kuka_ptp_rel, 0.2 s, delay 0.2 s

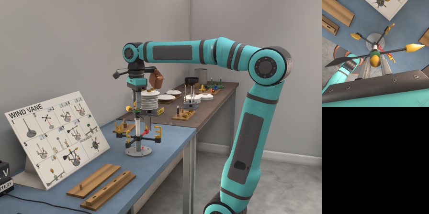R joints 4 -17 109 0 88 121, 478 -31 1021, 0 0 -100, 81 -58 0, 26. Camera -247 1070 1340, 47 -85 -24, -88 -48 -1

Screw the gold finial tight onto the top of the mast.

PTP_REL {A1 0.00, A2 0.01, A3 0.00, A4 -0.01, A5 0.00, A6 10.83}
GRIP(0.0)
